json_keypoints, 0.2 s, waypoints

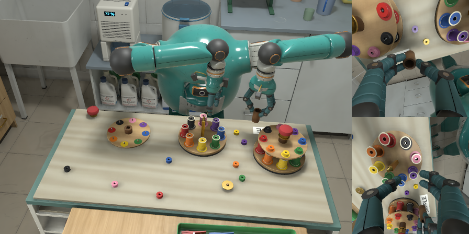R 366 7 134, 0 0 -100, -95 30 0, 38, tips 0 -28 145, 12 27 146, -12 27 146. L 377 171 126, 0 0 -100, -47 -88 0, 18, tips 0 18 145, 12 -17 146, -12 -18 146. Base. Camera 1326 -158 920, -76 3 -65, 3 100 1
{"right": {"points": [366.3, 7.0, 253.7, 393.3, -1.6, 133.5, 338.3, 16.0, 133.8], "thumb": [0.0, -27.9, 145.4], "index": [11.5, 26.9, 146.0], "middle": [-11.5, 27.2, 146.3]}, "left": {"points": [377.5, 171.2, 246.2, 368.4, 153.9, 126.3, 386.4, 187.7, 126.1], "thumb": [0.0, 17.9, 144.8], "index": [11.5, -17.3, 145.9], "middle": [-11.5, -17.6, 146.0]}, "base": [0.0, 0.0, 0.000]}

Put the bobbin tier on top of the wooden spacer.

{"right": {"points": [366.2, -33.9, 269.3, 394.1, -39.4, 149.2, 337.5, -28.4, 149.4], "thumb": [0.0, -27.6, 145.4], "index": [11.5, 27.1, 146.0], "middle": [-11.5, 26.6, 146.3]}, "left": {"points": [383.7, 124.9, 259.9, 378.3, 114.0, 140.0, 389.1, 134.4, 139.9], "thumb": [0.0, 4.9, 139.7], "index": [11.5, -7.3, 142.9], "middle": [-11.5, -7.1, 142.5]}, "base": [0.0, 0.1, 0.000]}
